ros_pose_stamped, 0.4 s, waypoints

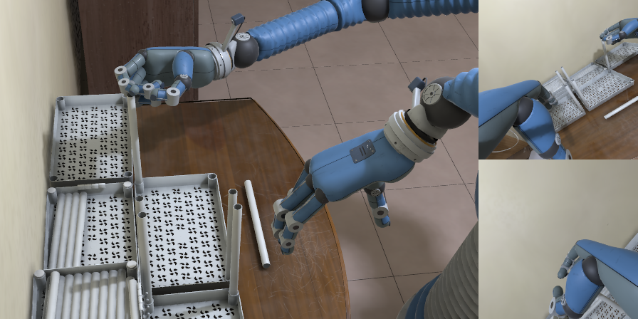R 964 -192 987, 42 91 0, 91 -42 -1, 10, tips 30 49 176, 32 101 178, 11 70 119, -18 65 106. L 646 219 993, 0 0 -100, -100 0 0, 154, tips 27 17 196, 37 -167 198, 7 -168 200, -22 -169 194. Camera 989 1123 1978, -13 -73 -67, -99 15 4
right_pose: {position: {x: 0.9642, y: -0.1920, z: 0.9873}, orientation: {x: -0.598, y: -0.380, z: -0.593, w: 0.383}}
right_gripper: {position: 0.0103}
right_thumb: {thumb_x: 0.0298, thumb_y: 0.0490, thumb_z: 0.1758}
right_index: {index_x: 0.0318, index_y: 0.1009, index_z: 0.1779}
right_middle: {middle_x: 0.0106, middle_y: 0.0695, middle_z: 0.1191}
right_ring: {ring_x: -0.0185, ring_y: 0.0647, ring_z: 0.1064}
left_pose: {position: {x: 0.6461, y: 0.2190, z: 0.9927}, orientation: {x: 0.707, y: -0.707, z: -0.001, w: 0.000}}
left_gripper: {position: 0.1536}
left_thumb: {thumb_x: 0.0266, thumb_y: 0.0173, thumb_z: 0.1964}
left_index: {index_x: 0.0371, index_y: -0.1671, index_z: 0.1985}
left_middle: {middle_x: 0.0071, middle_y: -0.1677, middle_z: 0.1996}
left_ring: {ring_x: -0.0220, ring_y: -0.1686, ring_z: 0.1937}

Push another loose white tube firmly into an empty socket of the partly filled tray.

right_pose: {position: {x: 0.9609, y: -0.1936, z: 0.9748}, orientation: {x: -0.597, y: -0.380, z: -0.594, w: 0.383}}
right_gripper: {position: 0.0100}
right_thumb: {thumb_x: 0.0299, thumb_y: 0.0491, thumb_z: 0.1758}
right_index: {index_x: 0.0310, index_y: 0.1018, index_z: 0.1788}
right_middle: {middle_x: 0.0105, middle_y: 0.0697, middle_z: 0.1194}
right_ring: {ring_x: -0.0185, ring_y: 0.0641, ring_z: 0.1067}
left_pose: {position: {x: 0.6461, y: 0.2190, z: 0.9927}, orientation: {x: 0.707, y: -0.708, z: 0.000, w: 0.000}}
